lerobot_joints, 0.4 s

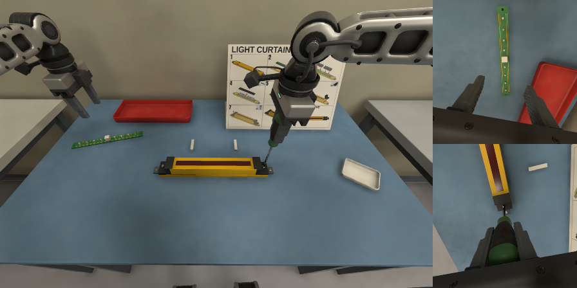R joints 108 44 -106 111 -79 82 157, 407 -168 175, 0 0 -100, 100 -4 0, 29. L joints 87 42 -81 52 84 -94 -83, 571 379 152, 0 0 -100, 100 -5 0, 63. Torso joints 459. Base. Head -2 49. Camera 118 -3 470, 66 -3 -75, -4 -100 0
{"right_j1.pos": 108.3, "right_j2.pos": 44.5, "right_j3.pos": -106.3, "right_j4.pos": 111.4, "right_j5.pos": -79.0, "right_j6.pos": 82.3, "right_j7.pos": 156.6, "right_grip.pos": 26, "left_j1.pos": 86.8, "left_j2.pos": 42.1, "left_j3.pos": -81.1, "left_j4.pos": 52.0, "left_j5.pos": 83.9, "left_j6.pos": -93.7, "left_j7.pos": -83.1, "left_grip.pos": 58, "t1.pos": 459.3, "forward.pos": 0.0, "left.pos": 0.0, "turn_left.pos": 0.0, "pan.pos": -2.4, "tilt.pos": 48.7}

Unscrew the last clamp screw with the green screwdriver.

{"right_j1.pos": 107.5, "right_j2.pos": 44.4, "right_j3.pos": -106.0, "right_j4.pos": 111.7, "right_j5.pos": -79.6, "right_j6.pos": 82.2, "right_j7.pos": 133.0, "right_grip.pos": 17, "left_j1.pos": 86.8, "left_j2.pos": 42.1, "left_j3.pos": -81.1, "left_j4.pos": 52.0, "left_j5.pos": 83.9, "left_j6.pos": -93.7, "left_j7.pos": -83.1, "left_grip.pos": 58, "t1.pos": 459.4, "forward.pos": -0.1, "left.pos": 0.0, "turn_left.pos": 0.0, "pan.pos": -2.4, "tilt.pos": 48.7}
